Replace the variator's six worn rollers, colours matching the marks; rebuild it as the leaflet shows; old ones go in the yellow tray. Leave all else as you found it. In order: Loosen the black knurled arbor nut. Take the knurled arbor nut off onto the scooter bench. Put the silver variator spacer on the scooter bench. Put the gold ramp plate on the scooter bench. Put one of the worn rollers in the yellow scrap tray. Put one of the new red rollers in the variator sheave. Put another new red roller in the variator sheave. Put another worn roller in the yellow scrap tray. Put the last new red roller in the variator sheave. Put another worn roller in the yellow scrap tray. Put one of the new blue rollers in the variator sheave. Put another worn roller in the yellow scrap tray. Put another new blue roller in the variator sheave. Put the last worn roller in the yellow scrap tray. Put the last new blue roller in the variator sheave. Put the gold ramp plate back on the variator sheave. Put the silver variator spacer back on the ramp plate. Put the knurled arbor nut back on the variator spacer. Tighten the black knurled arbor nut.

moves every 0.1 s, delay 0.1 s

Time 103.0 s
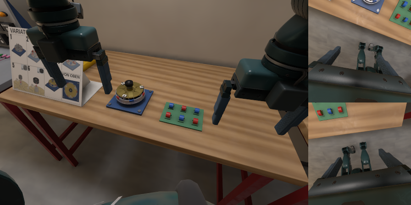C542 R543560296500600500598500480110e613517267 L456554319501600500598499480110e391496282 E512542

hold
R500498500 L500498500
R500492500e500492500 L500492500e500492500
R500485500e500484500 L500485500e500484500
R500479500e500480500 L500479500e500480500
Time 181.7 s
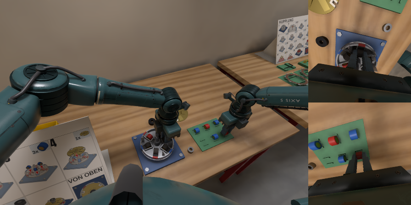C545 R576639340500600500593500538017e616544289 L509631327499600501538501407016e443549304 E492545

R500492501 L500492500
R500483501 L499483501
R498470500500501500500 L498470502
R494460499500503500500 L495461504500498500500
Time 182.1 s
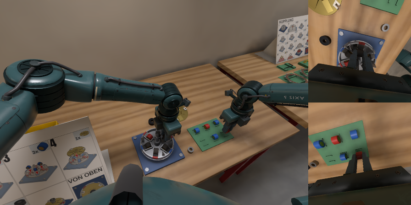C545 R576631340500600500593501537017e617541286 L509624327499600501538501407016e441544305 E492545

R486455498500509500500e503495495 L486463510500494500500e485477500
R476457496500516499500e498485501 L475473517500489500500e480480499
R466470494500523499500e491483512 L464486526499483500500
R459482493499527500500e486489518 L454496532499479500500
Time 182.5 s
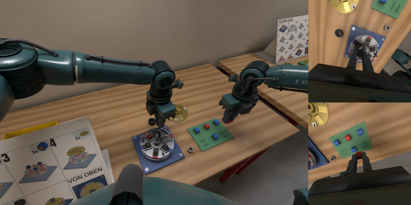C545 R566613338500600501599500515017e617536287 L498611335499600501553501415016e432537304 E492545

R457493492499528500500e482493522 L448500534500477500500
R456498492500529500500e480495523 L446501531501477500500
R456500492500530501500e478496523 L443500524501476501500
R456500492500530501500 L441501517500475501500
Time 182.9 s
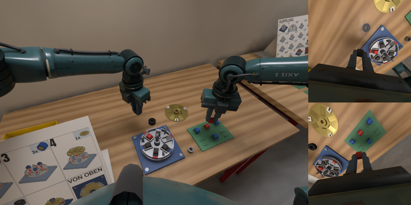C545 R546611334500600500596500471017e608533297 L474611348499600501579501439016e418536302 E492545

R456500492500529500500 L439501510500475500500
R456500492500529500500 L438500502500476500500e460495482
R457500492500530500500 L438500495500476500500
R457500492500530500500 L439500491500477500500
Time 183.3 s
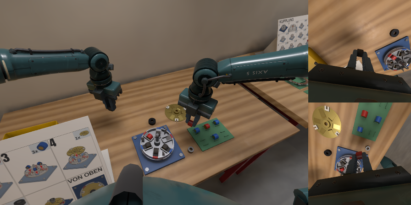C545 R529611331500600499577499436017e598532305 L451611350499600501595501469016e405536296 E492545

R459504492500528500500 L439500489500477501500
R462510493501525500500e467502516 L438500489500477501500e466496472
R473521495501519501500e473508512 L439500489500477500500e470496472
R484530496500512501500e481515508 L439500489500477500500e473498472
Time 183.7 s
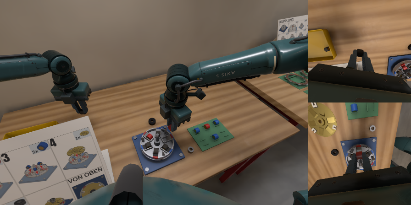C545 R511616328500600500544500410017e580534315 L420611345499600501600501509016e385534281 E492545

R493527498 L439500489500477500500
R498519500500501500500 L440501489500477500500
R500510500 L445507489499479501500
L453515491499483501500
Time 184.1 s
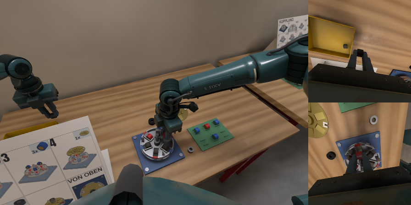C545 R508625327500600500539500408017e577539316 L393612340499600501590500543016e375536270 E492545

L467526494500488501500e496509495
L481534496501493500500
L492529499501497500500
L497520499
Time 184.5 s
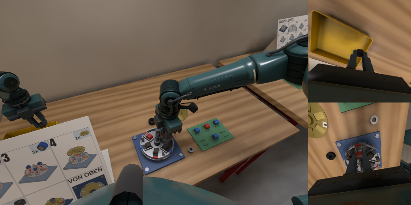C545 R509625327500600500539500408017e577539316 L383625338499600501584500554016e374541269 E492545

L500510500
L501503500500500500500
hold
hold
hold
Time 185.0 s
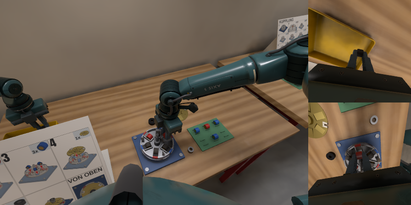C545 R509625327500600500539500408017e577539316 L383627338499600501584500554016e375542269 E492545

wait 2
R500503500501500500500 L500506500
R500507500 L499513499
R500509500 L499519499500499501500
R501510500 L500522499
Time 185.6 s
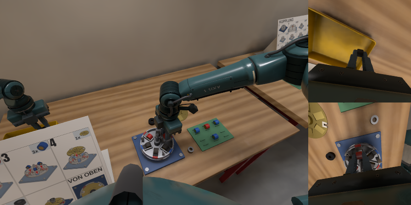C545 R508627327500600500539500408017e576540317 L383631338499600501584500554016e375545270 E492545

R501509500 L500519500
R500508500 L500514500
L501508499
hold
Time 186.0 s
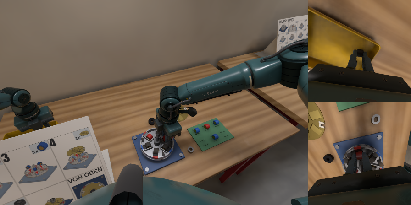C545 R509631327500600500539500408017e576542317 L383639338498600501584501555016e377548272 E492545

hold
R500501500500501500510 L500501500499500500510
R500501500500501500509 L500501500499500500509
hold
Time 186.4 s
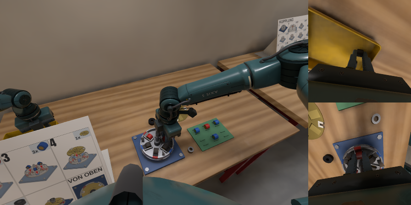C545 R509631327500600500538500408021e576542317 L383639338498600501584501555025e377548272 E492545

hold
R500495500 L500495500
R500487500 L500487500e498490498
R502476501500498500500 L501474501e496483495
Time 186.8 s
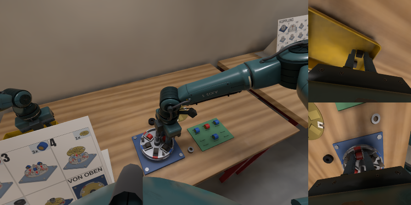C545 R509630327500600500538500408026e576542317 L383638338498600500584501555025e377548272 E492545

R505466503500495500500 L504461502
R513467506500488500500 L513456503500502500500
R522478509500480500500 L527459505500505499500
R529490512500474500500 L542471508500507499500
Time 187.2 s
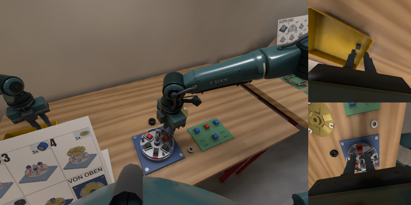C545 R513616329500600501551501414026e584534314 L388621339498600501585501553025e375539270 E492545

R532497514500471500500 L555485511500508500500e515491521
R533500514500469500500 L562495512499509500500e522492528
R534500515500469499500 L564499512500509500500e526497531
R534500515500469499500 L563500512500509500500e528499529
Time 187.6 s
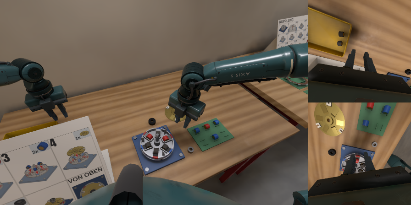C545 R525615334499600501580501440026e592534309 L408615343498600501590501543025e381536277 E492545

R533501514500469500500 L563500512500510499500e531501529
R533501514500469500500 L563500512500510499500e535502529
R533500514500469500500 L564501511500510500500e538503527
R533502514500469499500 L564500509500510500500e541503525
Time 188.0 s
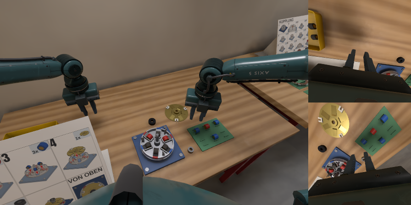C545 R540615341499600500599501483026e601535303 L437615348499600501596501529025e395536290 E492545

R532507514500469499500 L563500503500510499500e541503522
R528516512500473500508 L562500493500510499500e536501516
R521528509500481500500 L560499482500511500500
R513531505501488499500 L555499471500511500500
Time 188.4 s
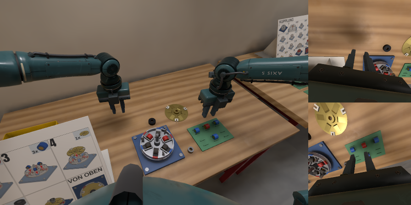C545 R555620347499600500595501531034e607538299 L468615347498600500599501512025e416537301 E492545

R505525502501494500500 L548500460500510499500
R501515501 L542499453500510499500e517493504
R500506500 L539498450500510500500e517491503
L533501454500508500500e517495503
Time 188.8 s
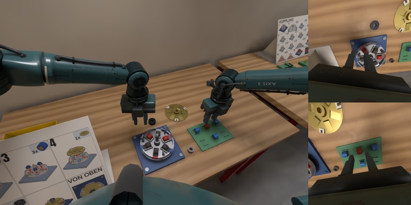C545 R558629348499600501592500539034e606542299 L489615329498600501600502496025e425534303 E492545

L526506463500506500500e516500503
L517511476499505499500e515506503
L509516488
L503514495
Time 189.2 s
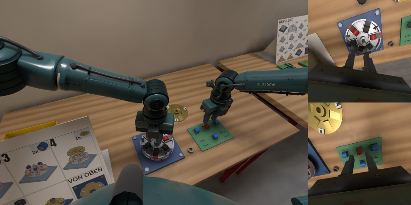C545 R558630348499600501592500538034e606542300 L499619315499600501599501487025e431536304 E492545

L500506499500500500500
L500501500
hold
hold
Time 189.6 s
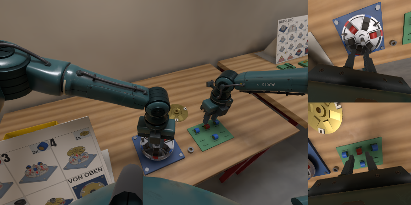C545 R558630348499600501592500538034e606542299 L499621314499600501599501486025e431537304 E492545

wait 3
R500505500500499500500 L500505500
R499510499500498499500 L500511500
R499514499 L500517500
R500517499 L499520500
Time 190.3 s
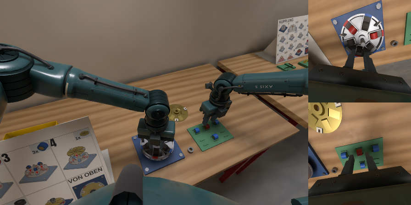C545 R558634348500600501592499540034e605543300 L499626314499600501599501486025e432540304 E492545

R500515500 L500517499
R500511500 L500513499
R500506500500499500500 L500507500
hold
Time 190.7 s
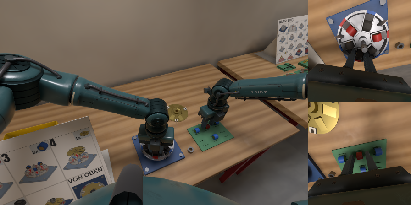C545 R558639348500600501592500540034e604545301 L499632314499600501599501486025e432544304 E492545

hold
hold
R500499500500500500466 L500500500500500500474
hold
R500500500
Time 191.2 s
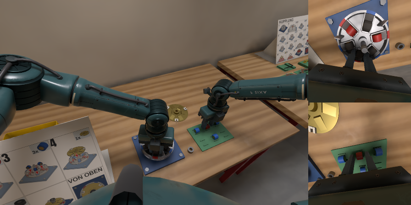C545 R558639348500600501591500541028e604546301 L499632314499600501599501486021e433544304 E492545

hold
hold
hold
R500496500 L500495500
